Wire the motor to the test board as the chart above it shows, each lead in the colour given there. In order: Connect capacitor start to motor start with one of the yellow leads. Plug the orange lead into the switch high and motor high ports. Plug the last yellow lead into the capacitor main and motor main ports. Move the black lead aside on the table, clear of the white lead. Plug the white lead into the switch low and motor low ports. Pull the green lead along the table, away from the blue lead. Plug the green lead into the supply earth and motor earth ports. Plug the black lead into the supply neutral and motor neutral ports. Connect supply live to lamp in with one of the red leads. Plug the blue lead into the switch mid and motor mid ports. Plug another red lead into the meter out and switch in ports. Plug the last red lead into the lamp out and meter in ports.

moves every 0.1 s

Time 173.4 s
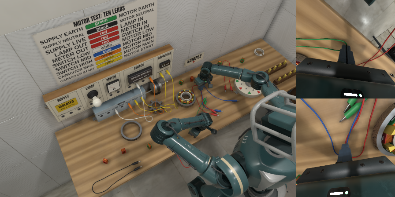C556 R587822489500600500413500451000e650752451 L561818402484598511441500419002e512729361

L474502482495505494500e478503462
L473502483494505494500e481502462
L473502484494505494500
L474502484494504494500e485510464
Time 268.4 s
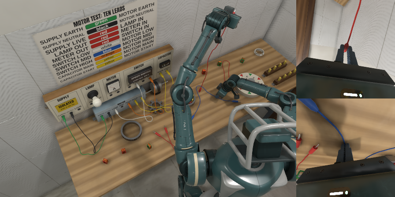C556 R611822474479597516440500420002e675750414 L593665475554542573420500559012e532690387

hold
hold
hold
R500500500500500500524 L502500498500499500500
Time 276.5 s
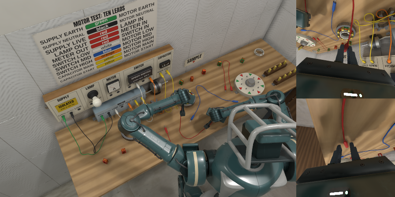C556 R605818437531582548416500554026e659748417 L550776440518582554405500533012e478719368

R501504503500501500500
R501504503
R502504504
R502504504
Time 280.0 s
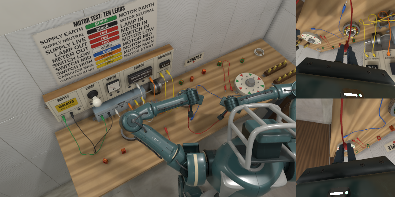C556 R615778429530582549416499554012e670717409 L558762429518582554405500532012e481712366

R514455485500498499500e517464477 L515487484500499500500
R513456490500495500500e520466473 L514485488500496500500
R510457497499490500500e524476476 L513485494500493500500
R507463504499486499500e524489483 L510486501500491500500
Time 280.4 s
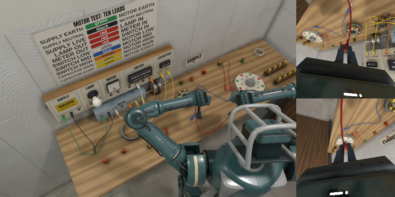C556 R620759426525582552410499544012e679704399 L564756425514582556403499525012e486705367

R502475512500484499500e521499490 L506489509500490499500
R498485517500483500500e517504495 L502491514500490499500
R495491519500482500500 L500493516500490500500
R495494519500482500500 L499493517500489500500
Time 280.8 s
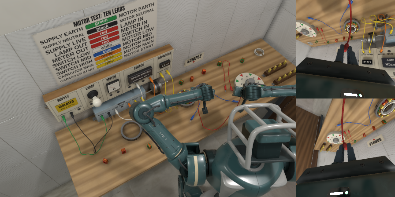C556 R619752433511582556402500520012e687705396 L565752431506582557401500510012e492700370

R495495519500482500500 L499494517500489500500
R495494518500483500500e512515502 L499494516500490500500
R496495514500487500500 L500496512500492500500
R497497509500491500500 L500497508500495500500
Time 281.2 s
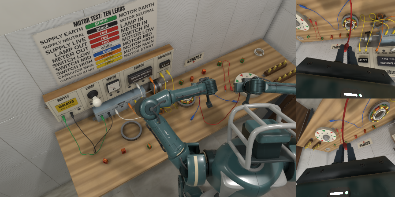C556 R617750439500582557400500499012e692710397 L565750437499582557400500498012e498698373

R499498504
hold
R500500500
hold
L500500500500499500500
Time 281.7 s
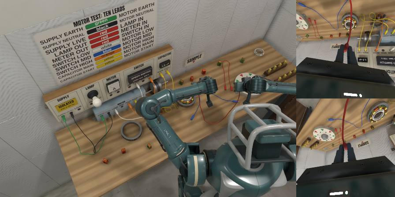C556 R617750440498582558400500496011e693711397 L565750438498582557400500496012e498697374

Le502496498
R500501500
hold
hold
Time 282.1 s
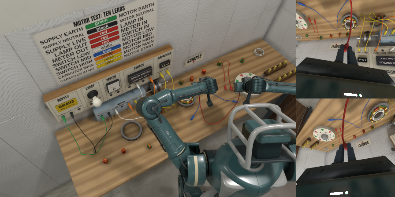C556 R617750440498582558400500496011e693711397 L565750438497582557400500495012e499696373

hold
B500501501
B499504504
R499500500 B497509508
B495515513
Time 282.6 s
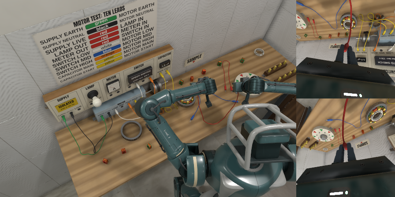C556 R614750440497582557400500495011e690711398 L562750437496582557400500494012e497696371

B493521518
B491525523
B490529526
B489532529
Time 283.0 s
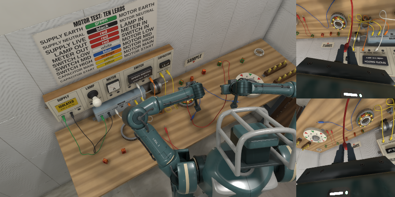C556 R596750436493582557401500488011e675711399 L544750430493582557401500488012e484696361

B488534531
B487535532
B487535532
B487536532
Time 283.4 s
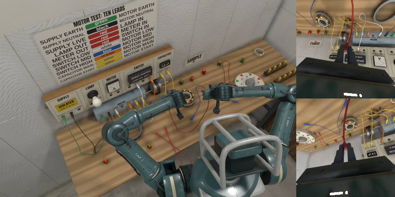C556 R571750429488582556402500479011e653711400 L520750418488582556402500478012e466696343

B488535532
B489533530
B490529527
B491526524
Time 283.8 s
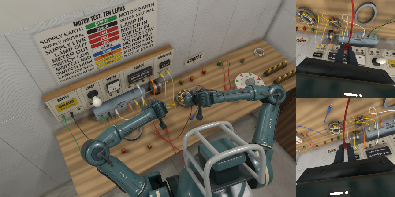C556 R548750420483582555405500470011e632711398 L498750404483582555405500470012e451696325

R501500500 B492522520
B494517516
B496512511
B498506506
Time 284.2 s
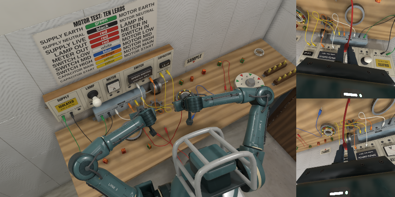C556 R535750414480582554406500465011e620711397 L486750396480582554406500465012e443696315

B500503502
B500504504
B500510509
B500516514
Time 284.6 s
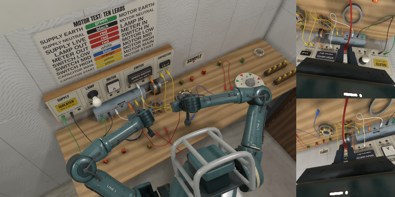C556 R532750413479582554407500464011e617711397 L483750394479582553407500463012e441696312

B500521518
B499525522
B499529525
B499532528
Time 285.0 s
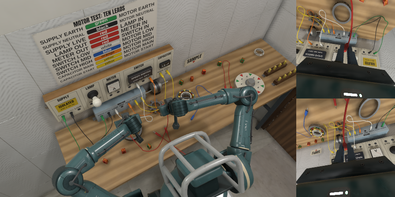C556 R515750408476582552409500458011e601711396 L468750386476582552409500458012e431696301

B499534530
B499536532
B499537532
B499537533
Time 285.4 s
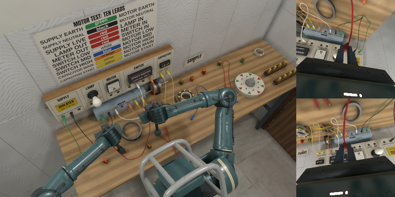C556 R491750397471582550413500450011e577711394 L446750371471582549414500449012e417696283

B499536532
B499535531
B499533528
B499529526
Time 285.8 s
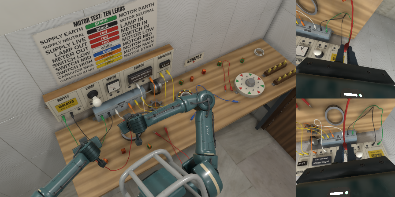C556 R470750387467582547418500443011e554711390 L427750356467582547418500442012e405696265

B499525522
B500521519
B500517515
B500511510
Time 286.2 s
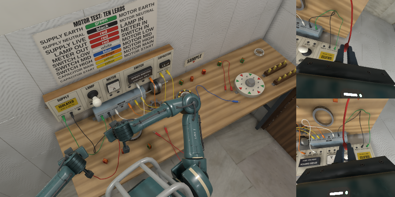C556 R454750376464582545422500437011e540711386 L413750343464582544422500437012e399696252

B500506505
hold
hold
hold
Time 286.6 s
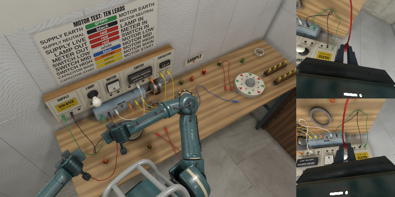C556 R452750375464582545423500437011e538711386 L412750342463582544423500436012e398696250

hold
hold
R501500507500501500500 L501500512501501497500
R503500515500503500500 L502500525503503493500
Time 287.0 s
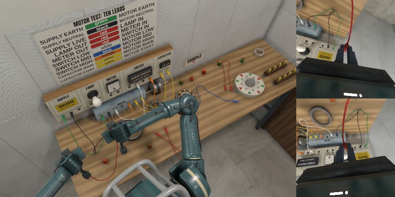C556 R452750377464582545422500438011e539711386 L412750345466583545422503437012e398697252

R504500525500504500500 L503501541504505489500
R505500531500505500500 L503501550505506486500
R506500534500506500500 L504500555506506485500
R506501533500506500500 L505500556507507484500e497519534
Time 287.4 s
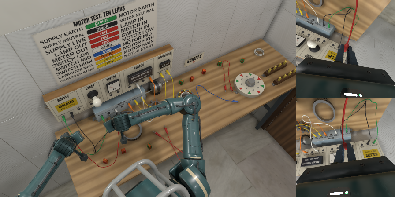C556 R455750390468582548417500444011e543714388 L413750366488584553420523445012e395703264

R504502529500506500500 L505503555507507484500e498522534
R501504525500505500500 L504506552508506483500e498527533
R498507518500504500500 L504511548508505483500
R495509512 L504514544509504483500
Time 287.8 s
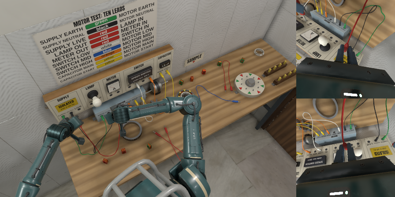C556 R455753400471582549414500450011e544716389 L415754388513578562425548455012e394714278

R492511503 L504518538510502483500
R490515497 L503523534510501483500
R489519494500501500500e488502501 L505527534510500484500
R489522494e488503501 L508530537509500485500
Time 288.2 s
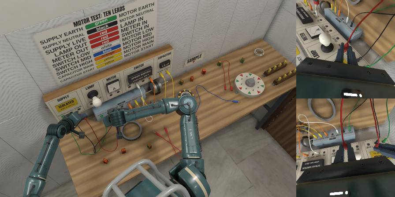C556 R450760399472582550413500451011e540718389 L417764403531563571439571464012e393731287

R492525495e491507502 L512531540507500489500
R496527497e495510503 L515530539504500494500
R499523499500499501500 L515524532
R500517500 L512517523
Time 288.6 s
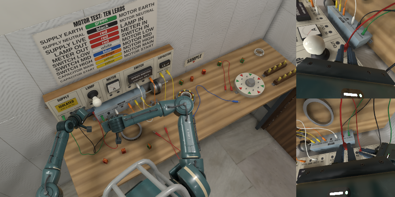C556 R449770398471582550413500450011e537722390 L422776418536556574445577468012e402744300

R500508500500500500500 L506509512
L502503504
hold
hold
R500500500
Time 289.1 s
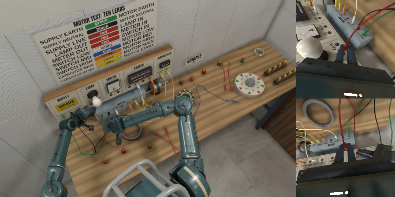C556 R449771398471582550413500450011e537723391 L424777420535556575445577468012e405746303

hold
hold
L500499501
hold
hold
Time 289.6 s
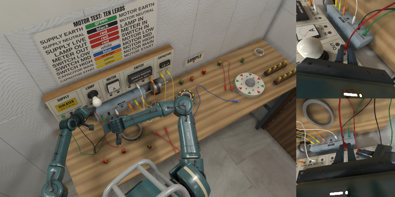C556 R449771398471582550413500450011e537723391 L424777420536556574445577468012e405746304

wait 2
L500501502
L500502504500499499500
L499502505
L499501505
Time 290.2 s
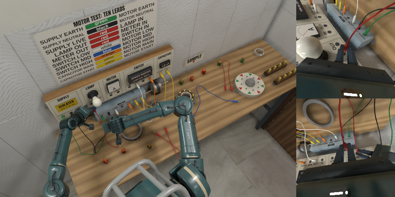C556 R449771398471582550413500450011e537723391 L423777421535556575446577467012e407747305

L498500505
L497500505499500500500
L498500504
L498501504
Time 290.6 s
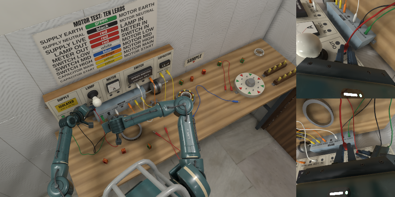C556 R449771398471582550413500450011e537723391 L422777423536557574446577467012e410747308

L497501505
L496500505
L496500506
L496500507
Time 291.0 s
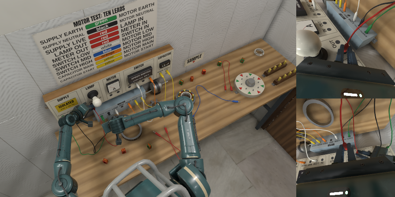C556 R449771398471582550413500450011e537723391 L421777425536557574446577467012e414747310

L496500506
L495500507
L495500508
L495501508
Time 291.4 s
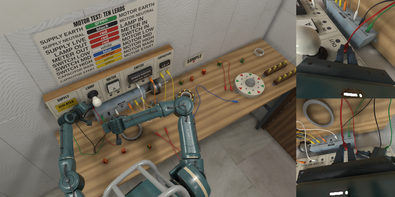C556 R449771397471582550413500450011e537723391 L421777427537557573446577467012e422747314

hold
L500501501500500500500
hold
hold
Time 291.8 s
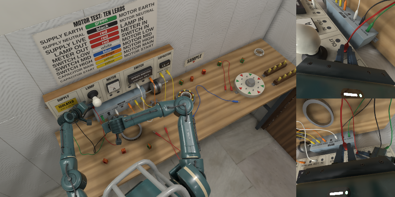C556 R449771398471582550413500450011e537723391 L420777427537557573446577467012e422747315

hold
hold
hold
L500501500
hold
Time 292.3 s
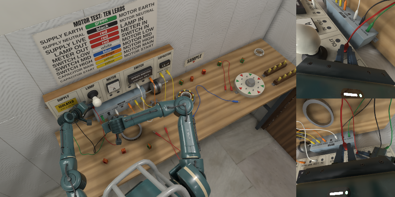C556 R449771398471582550413500450011e537723391 L420777427537557573446577467012e421747314

L501501499
hold
hold
hold
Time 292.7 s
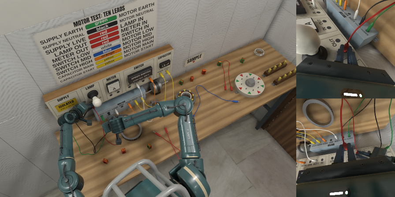C556 R449771398471582550413500450011e537723391 L421777427536557574446577467012e419747313

L501501499499500500514
hold
hold
L499499500
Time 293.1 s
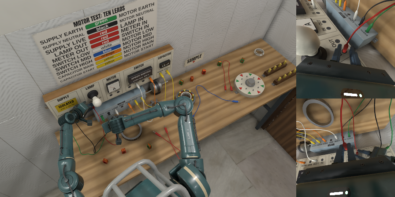C556 R449771398471582550413500450011e537723391 L421778426536558573446577467026e419747313

hold
hold
L500499499
L496494493
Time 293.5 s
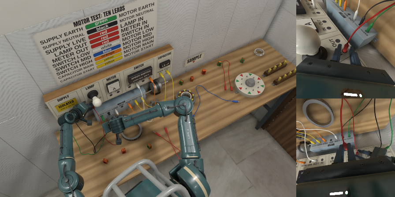C556 R449771398471582550413500450011e537723391 L421777426537558573446577466026e420747313

L492488484
L488481472499500502500
L490477464497500504500
L497479462495500509500
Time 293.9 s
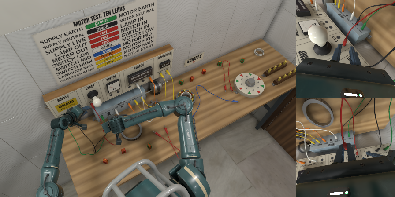C556 R449771398471582550413500450011e537723391 L416769414533561572442573464026e403742301

L505485463492501513500e480465472
L509491467491501515500e491462480
L510493470490500515500
L509495471490500515500
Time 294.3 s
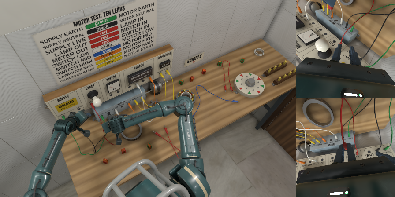C556 R449771398471582550413500450011e537723391 L420765400519576563428554456026e397727292

L506495471491500515500
L500497470492500516500
R498499500 L493499468492500516500
R490497501 L482503467493500516500e498479481
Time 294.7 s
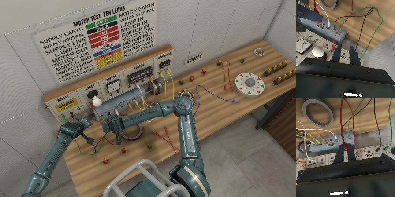C556 R448771398471582550413500450011e536723391 L419764387500585553418530451026e398716286

R480494502 L471506466495500516500e494483476
R467490503 L463509467497500514500e489491473
R457487505 L459510470498500512500e487497473
R453486506 L457511472499500512500e487500473
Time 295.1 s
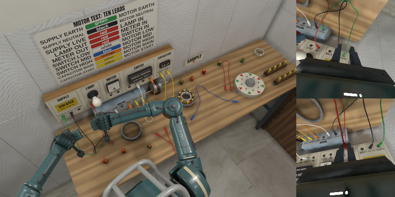C556 R436767399472582550413500450011e525721388 L405767374484585550414513450026e394712275

R453488506500501501500 L459511474499500511500e488502474
R453492508 L467508478499500509500e490502478
R454499512500500501500 L476506484499500507500e493502484
R463514518 L487504492e497501492
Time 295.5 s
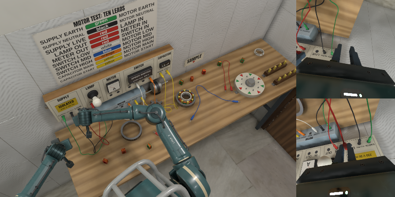C556 R413765403472582549413499451011e506722380 L390771364472582549413500450026e389713265

R474527521 L496501498500500501500
R484528520
R491522514
R496513508
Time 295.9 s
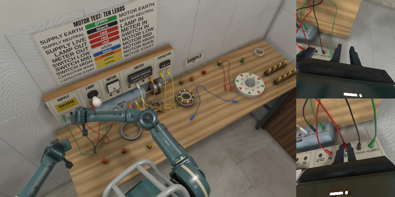C556 R407775410472582549413499451011e498730378 L390771364472582549413500450026e389713264

R499505503500500500500
hold
hold
R500500501
R499501503
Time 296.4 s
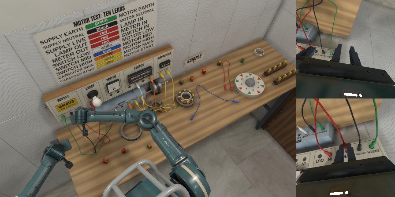C556 R407776411472582549413499451011e498731378 L390771364472582549413500450026e389713264

R498501505
R498501505
R497501505
R497500505
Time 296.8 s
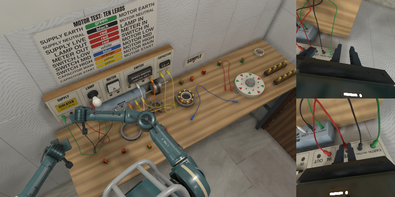C556 R406776413472582549413499451011e496732377 L390771364472582549413500450026e389713264

R497500505
R497500504
R497500504
R497500505
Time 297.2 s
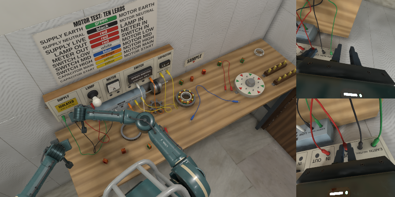C556 R405776415472582549413499451011e495733376 L390771364472582549413500450026e389713264

R497500505
R496500506501500501500
R496500507
R496500506
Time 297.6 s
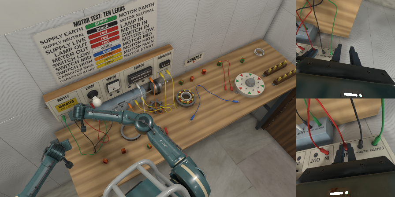C556 R404776417472582550412499452011e493734375 L390771364472582549413500450026e389713264

R496500507
R495500508
R494500510
R493500511
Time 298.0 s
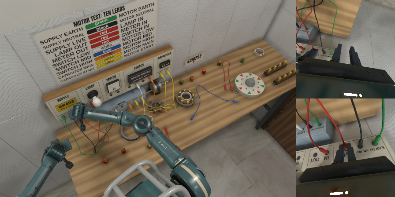C556 R404776418473583549412500452011e491735373 L390771364472582550413500450026e389713264

R500501499500500500500
R501501498501500501500
hold
hold
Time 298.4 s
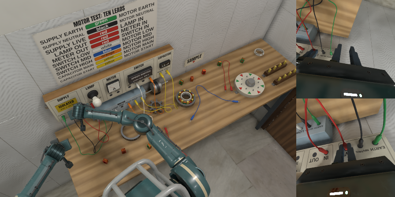C556 R404776418472582550412499452011e492734374 L390771364472582549413500450026e389713264

hold
R500500498
R500499498
R501499497500499500500
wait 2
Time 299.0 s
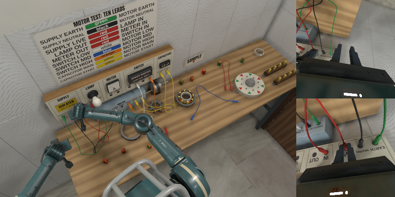C556 R404776418471582550413499451011e493734375 L390771364472582549413500450026e389713264

R500499499500500500500
hold
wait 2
R500500500
hold
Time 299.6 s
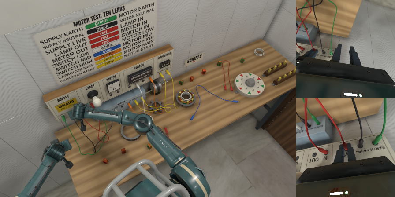C556 R404776418471582550413499451011e493734374 L390771364472582549413500450026e389713264

hold
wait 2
R500500500500500500514 L504499498500506500500
L508498496500514500500
L512497494499522500500
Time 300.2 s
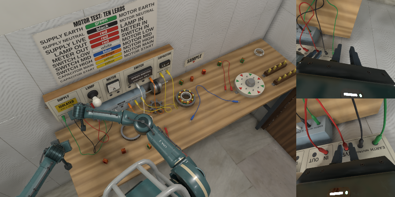C556 R404776418471582550413499451025e493734374 L392771363477582552409500459026e388714262

R501498499 L516497493498528500500
R504491493 L518496492499530500500
R508481486 L518495491499531500500e492512486
R513472477 L518496489499531500500e494512490
